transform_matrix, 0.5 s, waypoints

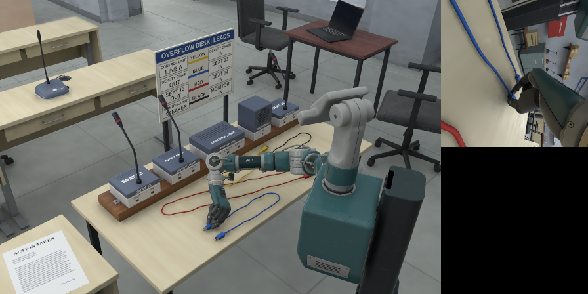R 485 -187 15, 27 56 -78, -90 43 -1, 2, tips 15 34 124, 16 59 125, 7 44 68, -10 40 61, -21 40 55. Base. Camera -28 891 1128, 34 -77 -55, -91 -41 0
matrix: -0.330 -0.905 0.269 0.485 -0.712 0.425 0.559 -0.187 -0.620 -0.007 -0.785 0.015; gripper: 0.002; thumb: 0.015 0.034 0.124; index: 0.016 0.059 0.125; middle: 0.007 0.044 0.068; ring: -0.010 0.040 0.061; little: -0.021 0.040 0.055
base: 0.000 0.000 0.000

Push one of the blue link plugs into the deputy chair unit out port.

matrix: -0.354 -0.889 0.290 0.489 -0.704 0.457 0.543 -0.193 -0.616 -0.012 -0.788 0.063; gripper: 0.000; thumb: 0.017 0.058 0.114; index: 0.021 0.035 0.115; middle: 0.007 0.044 0.064; ring: -0.010 0.041 0.057; little: -0.021 0.041 0.052
